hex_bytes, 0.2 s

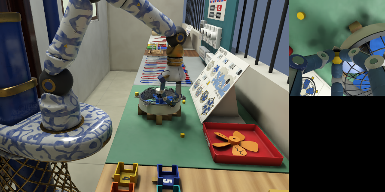R 115 343 798, 0 100 0, -39 0 92, 10, tips 0 -12 146, 11 7 147, -12 8 146. Base. Camera 1256, 0 38 93, 100 -1 0

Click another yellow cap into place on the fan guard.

7FE7FF845800800800FFF800800800800800800800800800800800800
